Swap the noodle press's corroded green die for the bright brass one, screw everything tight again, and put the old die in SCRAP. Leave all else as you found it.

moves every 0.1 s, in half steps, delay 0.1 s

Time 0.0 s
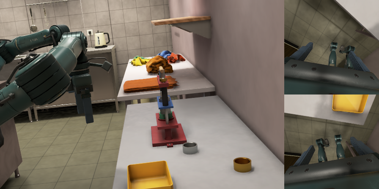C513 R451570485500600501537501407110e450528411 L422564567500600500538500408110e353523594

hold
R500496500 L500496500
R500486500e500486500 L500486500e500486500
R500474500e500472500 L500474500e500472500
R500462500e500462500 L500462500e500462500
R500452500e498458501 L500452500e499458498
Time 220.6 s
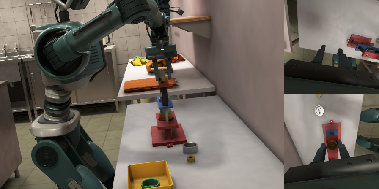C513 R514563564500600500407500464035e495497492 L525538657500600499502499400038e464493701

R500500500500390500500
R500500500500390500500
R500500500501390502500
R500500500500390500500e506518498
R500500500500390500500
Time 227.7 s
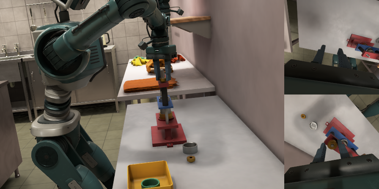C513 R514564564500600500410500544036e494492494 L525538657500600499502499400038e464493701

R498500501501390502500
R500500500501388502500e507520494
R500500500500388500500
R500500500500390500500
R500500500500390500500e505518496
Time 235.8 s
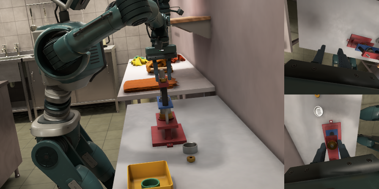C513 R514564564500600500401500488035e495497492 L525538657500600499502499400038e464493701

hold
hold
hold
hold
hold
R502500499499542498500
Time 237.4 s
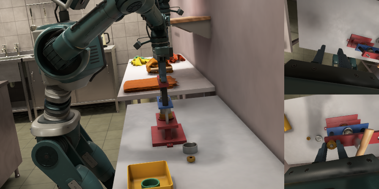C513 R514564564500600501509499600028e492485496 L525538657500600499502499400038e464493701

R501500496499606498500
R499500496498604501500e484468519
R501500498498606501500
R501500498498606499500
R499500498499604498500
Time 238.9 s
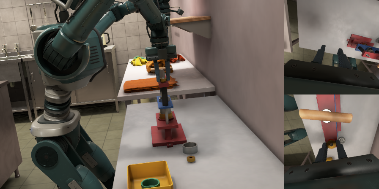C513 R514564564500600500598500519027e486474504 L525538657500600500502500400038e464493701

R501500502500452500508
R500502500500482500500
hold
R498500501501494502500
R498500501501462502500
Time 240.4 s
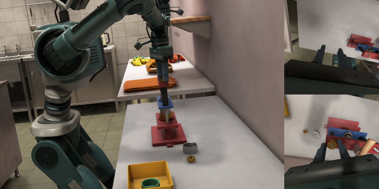C513 R514564564500600500448500586035e493490495 L525538658500600499502499400038e464493701

hold
hold
R500500500500500500465
hold
hold
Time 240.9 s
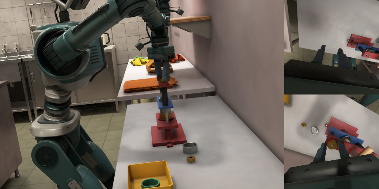C513 R513564564500600500441500580028e493490494 L525538657500600499502499400038e464493701

hold
hold
hold
R501500498500544500500
R501500498500586500500e491478507
R503500497500602500500
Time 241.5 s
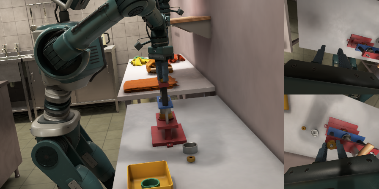C513 R513564564500600500468500595027e493488495 L525538657500600499502499400038e464493701

R503500497499604498500
R503500497499606498500
R501500496498608499500e486468516
R501500496498606501500
R501500498500606500500
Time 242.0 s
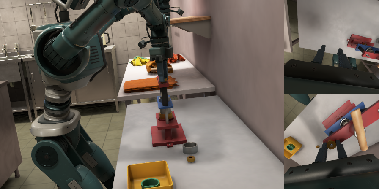C513 R514564564500600500549500587028e491483498 L525538657500600499502499400038e464493701

R499500498500606500500
R499500498498606501500e483464528
R500500500498606501500
R500500500499600498500
R502500499500566500500
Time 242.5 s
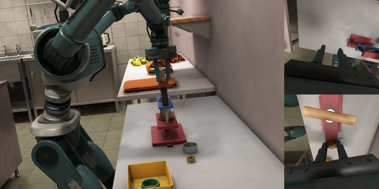C513 R513564564500600501600500503029e485473504 L525538657500600500502500400038e464493701

R502500499
hold
L500500500
R502500501499502498512
hold
R502500501500502500500
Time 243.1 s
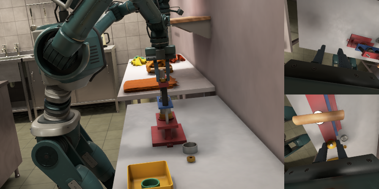C513 R514564564500600500600500492034e485472505 L525538657500600500502499400038e464493701

hold
R500498500
R500484500
R501468496500494500500
R507460473500466500500
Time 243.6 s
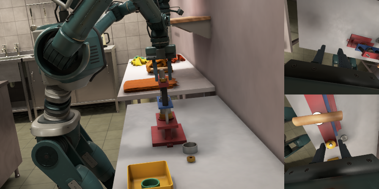C513 R514562564500600500600500492039e484472504 L525538657500600499502499400038e464493701

R515462448500432500507
R522478430500410500500
R522496423501398502500
R521510426499394502500
R520516430500392500500
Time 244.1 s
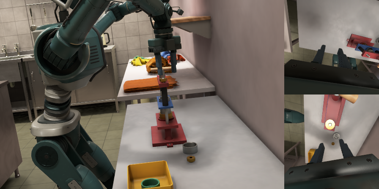C513 R518556550500600501585500552046e481479488 L525538657500600499502499400038e464493701

R520522436500392500500e490544449
R517528441500394500500e490540457
R517534448500394500500e492540463
R514538453500392500500
R513542457500392500500
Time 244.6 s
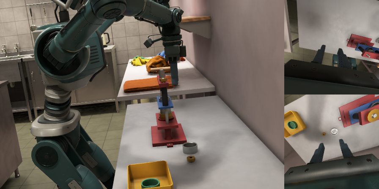C513 R524563531500600501493499600046e479494472 L525538657500600499502499400038e464493701

R512544459500392500500
R511550464500394500500e497534480
R508552471500394500500e498530484
R508554475500392500500e501532487
R506558478500392500500e501532489
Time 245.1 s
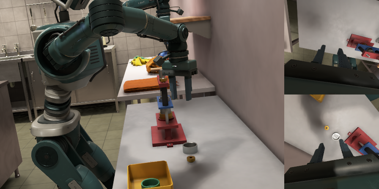C513 R526577522500600500412500548046e478504467 L525538657500600499502499400038e464493701

R507560479500394500500e505530495
R505562482500394500500e505530495
R504564484500392500500e508530498
R503568487500392500500e508530500
R504572491500392500500e508544498
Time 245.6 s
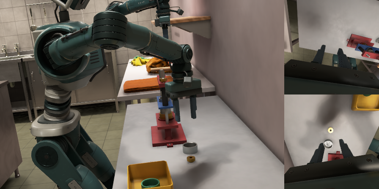C513 R528594516500600500413500452046e480512466 L525538657500600499502499400038e464493701

R504574493501394502500e508550498
R502578493501398502500e514542506
R501578496502408499500e515532510
R499564498502430499500
R500542500500454500500
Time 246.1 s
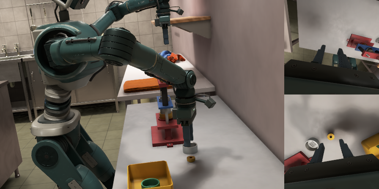C513 R528614515500600500485500401046e484523468 L525538657500600499502499400038e464493701

R500520500500478500500
hold
hold
hold
R502508501499500498500
R504516501
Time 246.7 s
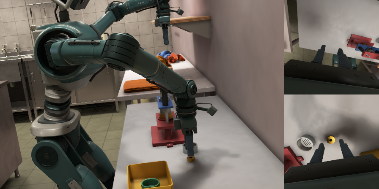C513 R529618515500600500500500400046e485524469 L525538657500600499502499400038e464493701

R502524501
R502526501
R500526500
R500520500
R500510500
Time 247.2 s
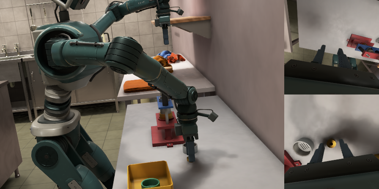C513 R529625515500600500500500400046e486528470 L525538657500600499502499400038e464493701

hold
R500500500
R500500500500500500460
R500500500500500500460
R500500500500500500460
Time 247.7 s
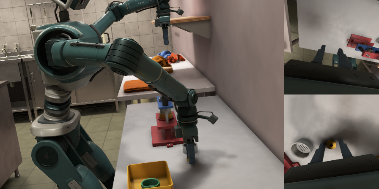C513 R529626515501600500500500400035e486528470 L525538657500600499502499400038e464493701

R500500500500500500465
hold
hold
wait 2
R500484500
R500466500500498500500
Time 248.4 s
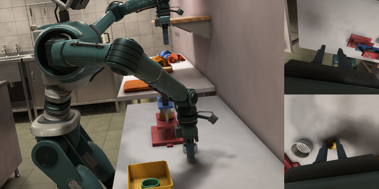C513 R529625515501600500500500400026e486527470 L525538657500600499502499400038e464493701

R501438502500492500500
R499416504500486500500
R498402507500482500500
R497398511499480502500e485450492
R497398518499476502500
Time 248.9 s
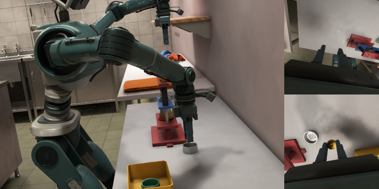C513 R529602516501600500513500401026e481517466 L525538657500600500502500400038e464493701

R496398524500474500500
R496400530500474500500
R494402537500472500500
R493406548499470502500
R491412557501470502500e516456529
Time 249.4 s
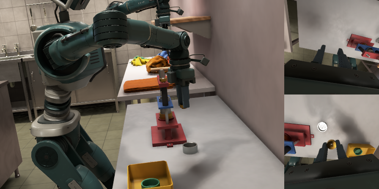C513 R527575525500600500538500408026e481507468 L525538657500600500502500400038e464493701

R489420565500470500500
R487426572500468500500
R487434580500468500500
R487442587500470500500
R484454592500470500500e533466566
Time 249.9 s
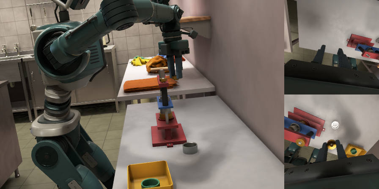C513 R523555546501600500564499423026e488497480 L525538657500600500502500400038e464493701

R483462596500468500500e532468572
R482470600500470500500e532476576
R481478603501472502500e531482581
R481486603502472501500e527486584
R481492603502472499500
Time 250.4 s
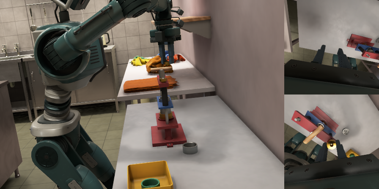C513 R518548573500600500583500444026e496490502 L525538657500600500502500400038e464493701

R483500602500474500500
R483508602500478500500
R485524589502480499500
R486538570502484499500e509514564
R492540540502490499500
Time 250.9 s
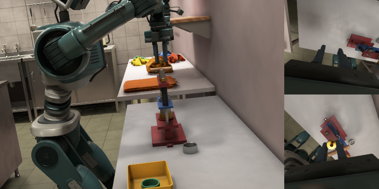C513 R514552598500600499592500462026e501492525 L525538657500600500502500400038e464493701

R499534517502494499500
R501520502
R499506498
hold
hold
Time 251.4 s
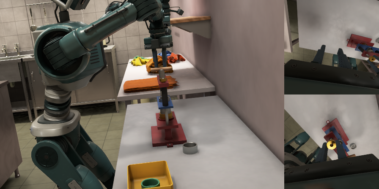C513 R513557600500600500593500464026e502494526 L525538657500600499502499400038e464493701

R500506500
R500514500
R498520501
R500520500
R500518500
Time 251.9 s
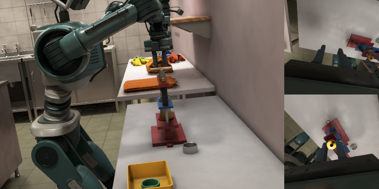C513 R513560600500600500593500464026e503495526 L525538657500600499502499400038e464493701

R500516500
R500510500
hold
R502504499498498501500
hold
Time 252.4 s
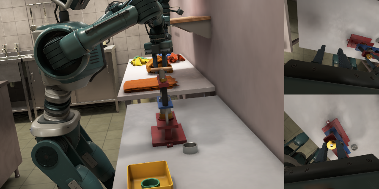C513 R513563600500600500594500465026e503497527 L525538657500600499502499400038e464493701

hold
R502504499499546498500
R502504499499592498500e491478507
R502504499499610498500
R502504499499612498500e486472510
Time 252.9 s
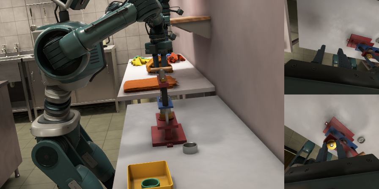C513 R513563600500600500563500422026e502494527 L525538657500600499502499400038e464493701

R502504499499612498500
R502504499499612498500
R502504499499612498500e483468515
R502504499499610498500
R504504499499610498500
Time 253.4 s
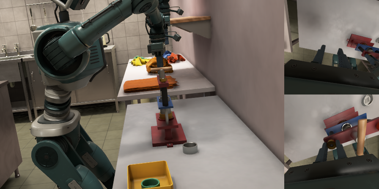C513 R513563600500600500466500406026e498486530 L525538657500600500502499400038e464493701

R503504497499612498500e480470518
R503504497498612499500
R503504497498612499500
R503502497498612499500e472468525
R503502497498612499500
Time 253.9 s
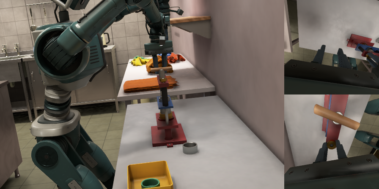C513 R513563600499600501404500471026e494480533 L525538657500600499502499400038e464493701

R503502497498612499500
R503502497498612499500
R503502497498612499500e478480525
R503502497498612499500e488488516
R503502497498610499500e498498507
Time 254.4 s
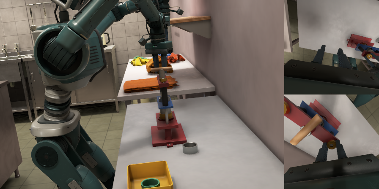C513 R513563600500600501434499575026e486473540 L525538657500600499502499400038e464493701

R503502497498612499500e497500505
R503502497498612499500e496498507
R503502497498612499500e498498507
R503502497498612499500e499500504
R503502497498612499500e499502504
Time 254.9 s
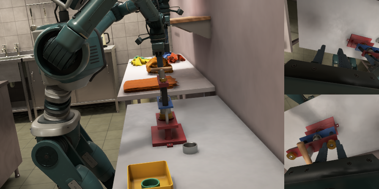C513 R513563600500600501530499595026e486472540 L525538657500600499502499400038e464493701

R503502497498610499500e501502502
R503502497498610499500e497500505
R505502496498612499500e494496510
R505502496498604499500
R505502496498566499500
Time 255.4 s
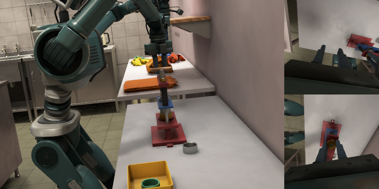C513 R513563600500600501597500526026e484471541 L525538657500600499502499400038e464493701

R505502496498526499500
hold
hold
R505502496498500501510
hold
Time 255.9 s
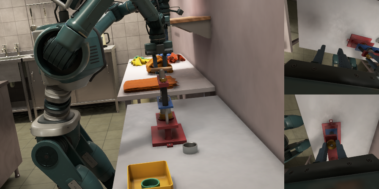C513 R513563600500600501599500515027e484471542 L525538657500600499502499400038e464493701

hold
hold
R498498501499492498500
R498498501500456500500
R500500500498418501500
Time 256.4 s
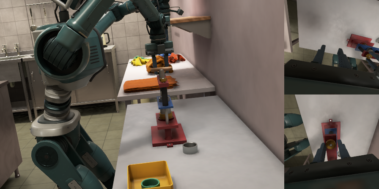C513 R514563600500600500596500528036e485471541 L525538657500600499502499400038e464493701

R500502500499400502500
R500500500501396502500
R500500500501396502500
R500500500500396500500
R501500502500396500500
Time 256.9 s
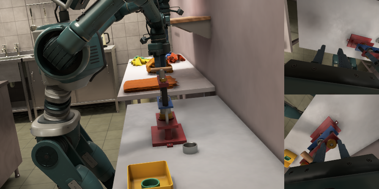C513 R514563600500600500532500595036e493479534 L525538657500600499502499400038e464493701

R501500502500396500500
R500500500501396502500
R498500501499396502500
R500500500500396500500
R500500500500396500500
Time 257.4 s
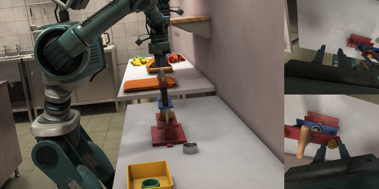C513 R514563600500600500440500580036e498487530 L525538657500600499502499400038e464493701

R500502500501396502500e512524492
R500502500501396502500
R500500500500396500500
R498500501498396501500
R498500501498396501500
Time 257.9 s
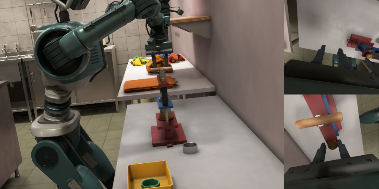C513 R514563600500600500400500495036e502494528 L525538657500600499502499400038e464493701

R500500500501396502500
R500500500501396502500e507516496
R500500500500394500500
R500500500498394501500
R500500500498396501500
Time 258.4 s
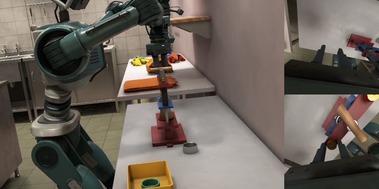C513 R514563600501600500449500414036e504499526 L525538657500600499502499400038e464493701

R501500502501396502500
R501500502501396502500
R500502500498396501500
R500500500498396501500e504514499
R500500500500396500500
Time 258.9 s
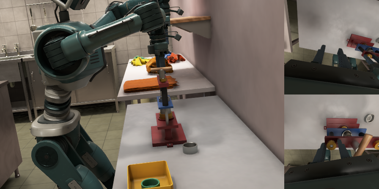C513 R514563600500600499543499410036e506505526 L525538657500600499502499400038e464493701

R500500500501402502500
R500502500501438502500
R500500500500478500500
hold
R500500500500500500464
